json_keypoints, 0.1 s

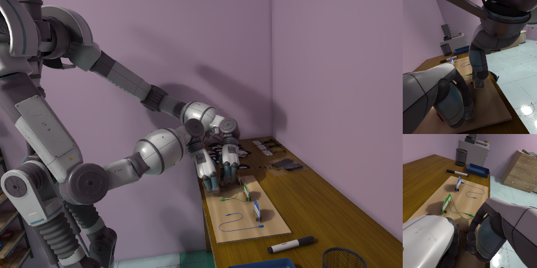R 585 18 17, 27 12 -96, 7 -99 -11, 0, tips 24 48 133, 27 68 135, 9 55 81. L 610 75 9, -25 -24 -94, -28 95 -16, 0, tips 24 -48 133, 28 -65 136, 9 -56 80. Base. Camera 622 -949 535, -8 96 -28, 99 6 -8
{"right": {"points": [552.5, 3.7, 131.8, 583.8, 28.2, 18.2, 585.2, 8.3, 16.1], "thumb": [24.3, 47.9, 133.2], "index": [27.5, 67.8, 135.0], "middle": [8.6, 55.2, 81.1]}, "left": {"points": [640.2, 103.8, 121.3, 606.9, 84.8, 7.2, 612.5, 65.9, 10.4], "thumb": [24.4, -48.1, 132.6], "index": [28.0, -64.8, 135.9], "middle": [8.6, -55.5, 79.5]}, "base": [0.0, 0.0, 0.000]}

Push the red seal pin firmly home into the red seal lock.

{"right": {"points": [542.6, 17.5, 129.6, 572.8, 44.2, 16.1, 575.9, 24.1, 14.1], "thumb": [25.0, 50.7, 132.0], "index": [27.8, 65.3, 133.8], "middle": [8.5, 55.1, 81.2]}, "left": {"points": [640.1, 103.9, 121.1, 606.7, 85.0, 7.0, 612.3, 66.0, 10.2], "thumb": [24.7, -51.1, 131.3], "index": [28.7, -60.9, 133.7], "middle": [8.7, -55.1, 78.9]}, "base": [0.0, -0.2, 0.000]}
